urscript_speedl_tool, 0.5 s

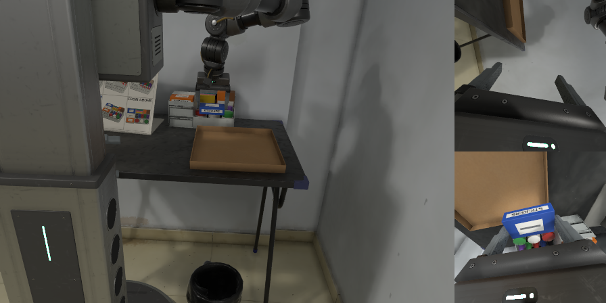R -35 336 1167, -1 96 26, -100 0 -4, 90. L -263 368 748, 94 9 33, 19 -94 -29, 110. Base. Camera 1193, 2 41 91, 100 -6 0

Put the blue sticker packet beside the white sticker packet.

speedl(in_tool([-0.211, 0.118, -0.005, 0.03, 0.01, 0.06]), a=5) # right
rq_move(51) # right
speedl(in_tool([0.000, 0.000, 0.000, 0.00, 0.00, 0.00]), a=5) # left
rq_move(0) # left
set_base([0.000, 0.000, 0.000])
